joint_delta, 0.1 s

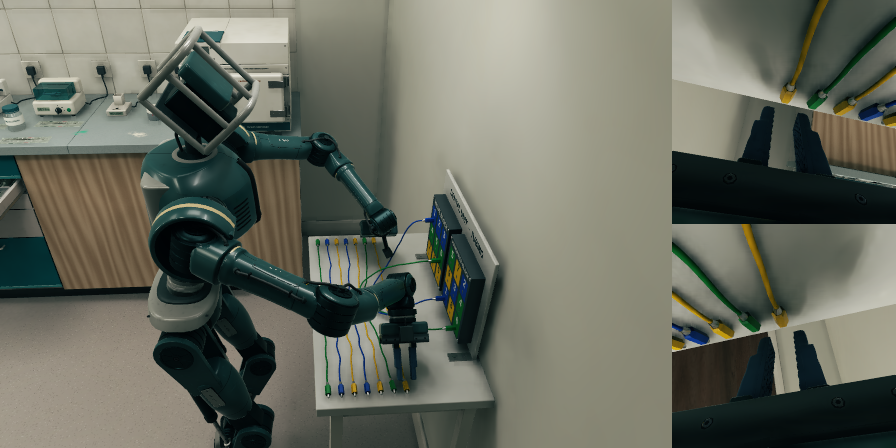R joints 77 28 -107 78 -123 102 -34, 505 -295 42, 1 -70 -71, 100 1 1, 21. L joints 78 25 -108 77 -121 103 -32, 504 277 41, 1 71 -71, -100 0 -1, 21. Torso joints 449. Base. Camera 272 -1084 1016, 6 82 -56, 100 -7 1

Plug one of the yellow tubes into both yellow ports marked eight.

R492496497492496492502500 L493494498489497493500500 B500500500
